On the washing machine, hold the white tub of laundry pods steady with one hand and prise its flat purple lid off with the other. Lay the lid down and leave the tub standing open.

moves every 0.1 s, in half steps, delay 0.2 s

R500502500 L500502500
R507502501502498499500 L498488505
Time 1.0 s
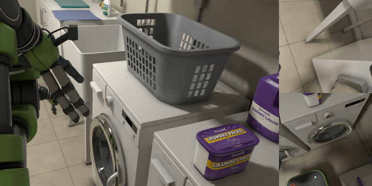C528 R476568382557581512519501402126t500425646i512574647m488574647e466589306 L413716602536581547591459501126t500575645i512426647m488426647e386676490

R519504502503496497500 L496466515499502498500
R533508505506492495500 L495436527498506496500
R546514505510490493500 L491408533497508495500
R560520505512488492500 L493380532497510493500
R570528507513486490500 L495354527498512490500
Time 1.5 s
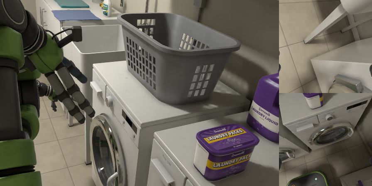C528 R482569383559579517523504403126t500425646i512574647m488574647e473594309 L413706606539580545590457499126t500575645i512426647m488426647e385676494

R577534509512486488500 L502338514498514492500
R578538512514486487500 L511330499498516492500
R577540515514488487500 L522330481497518495500
R576542517514488487500 L532334465498520496500
R574544521512490488500 L546342448499524498500
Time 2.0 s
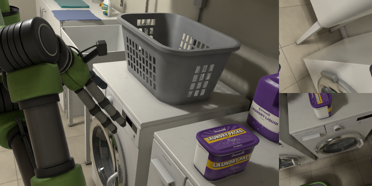C528 R495574385562573529532511406126t500425646i512574647m488574647e487614324 L414677607546579541588452492126t500575645i512426647m488426647e384675507

R574544525510492489500 L560352435499528498500
R571542533510494489500 L575364423498530501500
R569538541510494489500 L588378415499532503500
R568536546510494489500 L600392407498534505500
R565534549510496489500 L611406402498538505500
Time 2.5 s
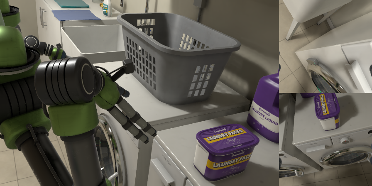C528 R510582390565565538538515409126t500425646i512574647m488574647e493633341 L426648595552579532585453477126t500575645i512426647m488426647e384672519

R562534553508496490500 L618418399498538505500
R559534556508498488500 L624430396498540505500
R556536558508498488500 L627438393498538505500
R552538560506498489500 L627444388500538504500
R549542559506498489500 L627448384499536503500
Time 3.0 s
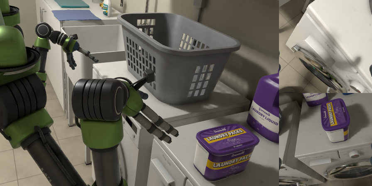C528 R523589401569558544542518411126t500425646i512574647m488574647e494645359 L449632575555582518579456457126t500575645i512426647m488426647e394668530

R547546558506498489500 L623452381501536502500
R541554556506498489500 L621454376501534502500
R536560549505500487500 L617458371503534501500
R529566539504500485500 L611458365502532499500
R523570527504502485500 L604460359504530498500
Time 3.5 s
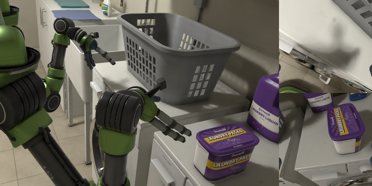C528 R532598412572551547545518412126t500425646i512574647m488574647e487657375 L473622552555583506569459440126t500575645i512426647m488426647e412663533

R515570513503502483500 L598460355505526497500
R509568500505502482500 L592462352507524497500
R505564491505504482500 L586462348506522495500
R501560484507504481500 L581462346507522492500
R501556478507506481500 L577460343507520492500
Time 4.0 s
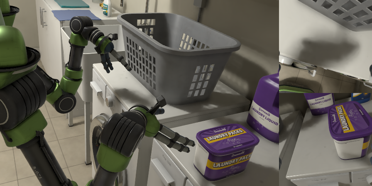C528 R536610415578541547546515412126t500425646i512574647m488574647e468669384 L493614524556583499556462427126t500575645i512426647m488426647e432658524

R501552473506506480500 L575460342507518492500
R504548470506508480500 L575458342507514492500
R505544469503508479500 L575458342507512492500
R511536471502508479500 L578458345510510493500
R515530475501506482500 L584460349511508495500
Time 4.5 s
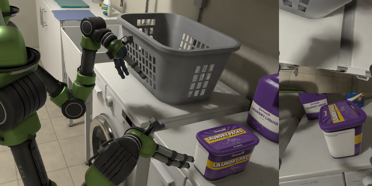C528 R538621410585527545543512411126t500425646i512574647m488574647e449674389 L510605490559581497545464419126t500575645i512426647m488426647e447651505

R518522483500504485500 L594460355512506497500
R518516487499502487500 L605464361513504500500
R515510493 L615466367514502502500
R509506496499502494500 L622470373518502505500
L627472379520502506500
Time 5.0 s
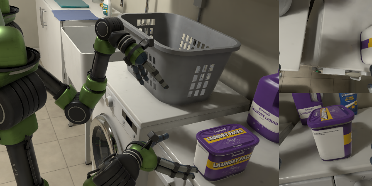C528 R541624406588520543542508410126t500425646i512574647m488574647e443675391 L530598462559581502543472414126t500575645i512426647m488426647e458640483

L633476383523500507500
R498500501500500500500 L634478385523500507500
L634482385525500506500
L625484389524500504500
L614486394522500501500
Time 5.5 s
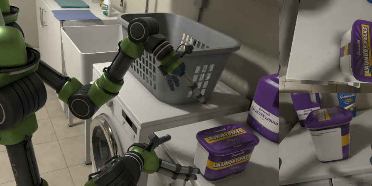C528 R542625406589519542542507409126t500425646i512574647m488574647e443675391 L554594441554583514544486411126t500575645i512426647m488426647e467619466

L595488405519500498500
L575490419516502497500
L554492435512502497500
L536494450507502497500
L522496468505502496500
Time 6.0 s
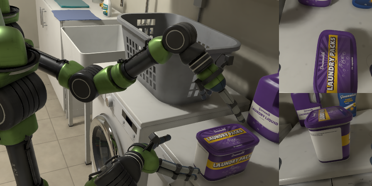C528 R542624406589519543542507409126t500425646i512574647m488574647e443675391 L572591423553581525544499410126t500575645i512426647m488426647e470595455

hold
hold
L500500500
hold
hold
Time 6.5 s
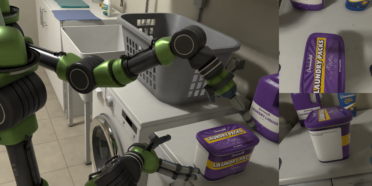C528 R542624406588519543542507410126t500425646i512574647m488574647e443675391 L575591418554580526543500410126t500575645i512426647m488426647e470589452

hold
hold
hold
R494500501 L495500504
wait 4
R519506507498500496500 L499512503
R539512513497498495500 L502526504
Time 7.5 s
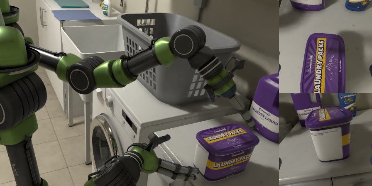C528 R541624406588519543542507410126t500425646i512574647m488574647e442675391 L575591419554580526543500410126t500575645i512426647m488426647e470590453

R562520520496498491500 L504542505
R575524525493498490500 L507554506
R582524526493498490500 L508566507
R581522528494498492500 L508574507
R574518527 L506574508
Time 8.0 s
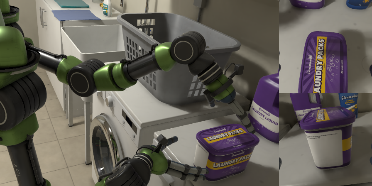C528 R551627409589516543543503410126t500425646i512574647m488574647e448675390 L576597419554580526543500410126t500575645i512426647m488426647e470595454

R564514528498500496500 L505570506
R550510523 L503560505
R535506519t500504500i500496500m500496500 L502550504
R521504512t500512500i500488500m500488500 L501538502
R510502507 L498528501t500496500i500504500m500504500
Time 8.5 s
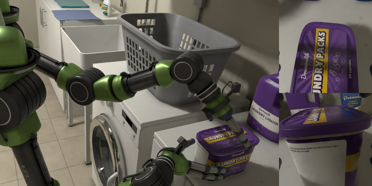C528 R566630414589514543544500410126t500426646i512573647m488573647e455673390 L578612421554580526543500410126t500575645i512426647m488426647e469603455

Rt500511499i500489499m500489499 L498518501t500488500i500512500m500512500
R501500502t500511499i500490499m500490499 Lt500488500i500512500m500512500
Rt500511500i500489500m500489500 L498504501t500489500i500511500m500511500
Rt500512500i500488500m500488500 Lt500502500i500511500m500511500
Rt500506501i500495501m500496501 Lt500495502i500503501m500503501
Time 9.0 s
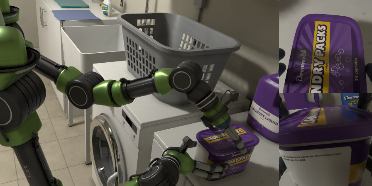C528 R567631415589514543544500410097t500442645i512557646m488557646e456673390 L578615421554580526543500410111t500565646i512437647m488437647e468605455

Rt500518501i500486501m500488501 Lt500480503i500512502m500512502
Rt500530498i500476500m500478500 Lt500465501i500520502m500519502
Rt500534497i500473499m500474499 L496500502500498500500t500464500i500525502m500524502
Rt500535496i500471499m500473499 L496500502t500465499i500527501m500526501
Rm500473498 Li500528501m500527501
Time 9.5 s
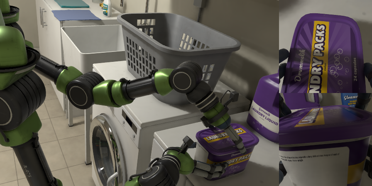C528 R567631415589514543544500410090t500446645i512554647m488553647e456673390 L578616420554580526543500410105t500562646i512439647m488440647e468605455

Ri500471498
Lt500469500i500526501m500525501
L496498502498500501500t500472501i500523501m500523501
L496496502497500503500t500475502i500521502m500520502
L496492502494500507500t500477502i500520502m500519502
L496490502493500510500t500478502i500519502m500518502
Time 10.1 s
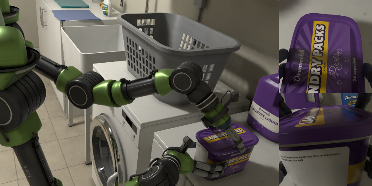C528 R567631415589514543544500410090t500446645i512554647m488553647e456673390 L578616421554580527544501410105t500562645i512439647m488440647e468604455

L499486503492502512500t500479502i500518502m500517502
L499480503492502512500i500517502
L501462502493500510500t500480502m500516501
L500450504
L502450504498500501500i500516502
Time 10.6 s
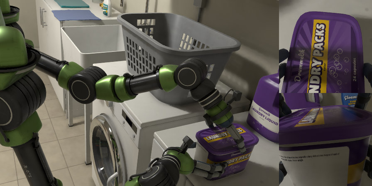C528 R567631415589514543544500410090t500446645i512554647m488553647e456673390 L578613421547585523544500410106t500562645i512439647m488439647e470597456

L502452504502500495500t500481502
L499464503
L498480501502500495500
hold
hold
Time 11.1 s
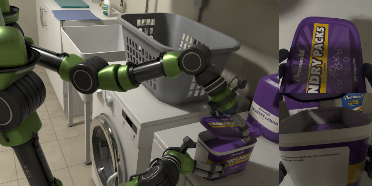C528 R567631415589514543544500410090t500446645i512554647m488553647e456673390 L579605421548584523544500410106t500562645i512439647m488439647e471591456

hold
L500496520502500499500
L503494540
L509492566504500498500
L512492587505500497500
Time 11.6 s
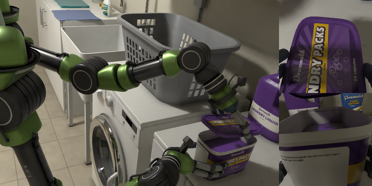C528 R567631415589514543544500410090t500446645i512554647m488553647e456673390 L579604423549584524544500410106t500562645i512439647m488439647e471592457

L514494606507500497500
L515498619506500495500
L517506627507500497500
L518514630507500497500
L519530626507500497500
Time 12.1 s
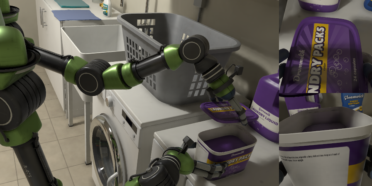C528 R567631415589514543544500410090t500446645i512554647m488553647e456673390 L583603446551581528544503410106t500562645i512439647m488439647e474599466

L517548618507500497500
L513574600507500497500
L510592579
L506610555
L503616534
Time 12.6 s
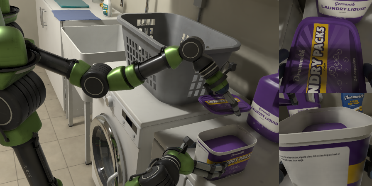C528 R567631415589514543544500410090t500447645i512554647m488553647e456673390 L586613465553579531544506410106t500562645i512439647m488439647e474608477

L500612520501500497500
L498600510
L497584503
L496568502
L498548501
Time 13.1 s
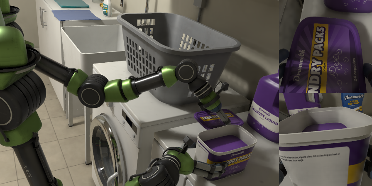C528 R567631415589514543544500410090t500447645i512554647m488553647e456673390 L587635469554578531544506410106t500562645i512439647m488439647e470621480

L498534501
hold
hold
hold
hold
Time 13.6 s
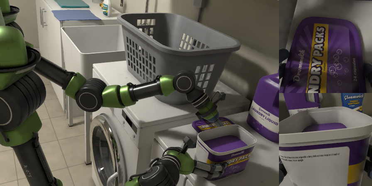C528 R567631415589514543544500410090t500447645i512554647m488553647e456673390 L587641469554578531544506410106t500562645i512439647m488439647e469624480

hold
Rt500518499i500486500m500487500 Lt500491501i500508501m500508501
Rt500499500i500500501m500500501 Lt500501500i500500501m500500501
R496500500t500498500i500501500m500501500 Lt500502500i500498500m500499500
Rt500497500i500503500m500503500 Lt500502500i500497500m500497500
Rt500497500i500503500m500503500 Lt500503500i500497500m500497500
Rt500492500i500508500m500508500 Lt500507500i500493500m500492500
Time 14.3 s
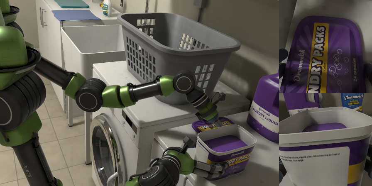C528 R567631415589514543544500410095t500444645i512556647m488555647e456673390 L587641469554578531544506410111t500565645i512437647m488437647e469624480

Rt500486500i500513500m500514500 Lt500510500i500490500m500490500
R498500501t500484500i500514500m500512500
Ri500511500m500512500
Rt500494500i500505500 Li500499500
hold
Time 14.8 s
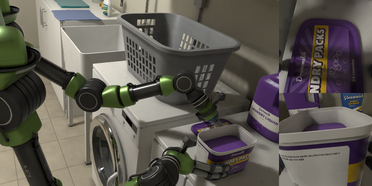C528 R567631415589514543544500410124t500428645i512571647m488569647e456673390 L587641469554578531544506410126t500575645i512426647m488426647e469624480

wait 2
R496500500 L498498501
R492498497 L498492501
R484498494 L496482502
R473496488 L496466500
R458494482 L494450501
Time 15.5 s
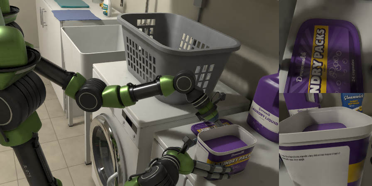C528 R567631415589514543544500410126t500425645i512574647m488574647e456673390 L587640469554578531544506410126t500575645i512426647m488426647e469623480

R446492474 L491432500
R436488470 L488416499
R427482466 L484406499
R422478465 L482402499
R425474466 L480402500
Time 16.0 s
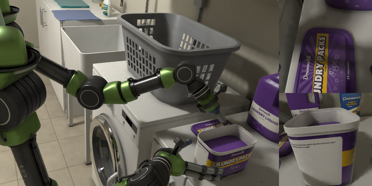C528 R558629411589514543544500410126t500425645i512574647m488574647e450674390 L586629469554578531543506410126t500575645i512426647m488426647e471619480

R430472468 L480410500
R441472472 L482418499
R450474477 L484432499
R464478484 L487448500
hold
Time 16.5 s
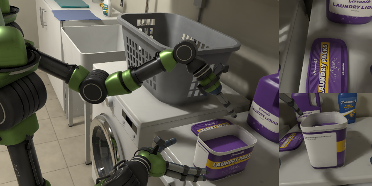C528 R544623404589514543543500410126t500425645i512574647m488574647e445675390 L583610469554578531544506410126t500575645i512426647m488426647e473612479

L494486501
hold
hold
hold
hold
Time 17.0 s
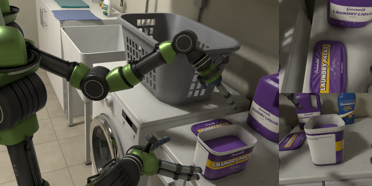C528 R541622403589514543544500410126t500425645i512574647m488574647e445675390 L582606469554578531544506410126t500575645i512426647m488426647e474610479

hold
hold
hold
hold
hold
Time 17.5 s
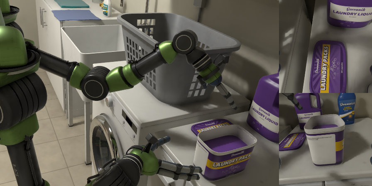C528 R541622403589514543544500410126t500425645i512574647m488574647e445675390 L582606469554578531544506410126t500575645i512426647m488426647e474610479

hold
hold
hold
hold
hold
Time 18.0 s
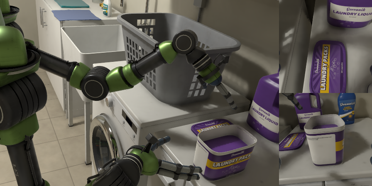C528 R541622403589514543544500410126t500425645i512574647m488574647e445675390 L582606469554578531544506410126t500575645i512426647m488426647e474610479

done
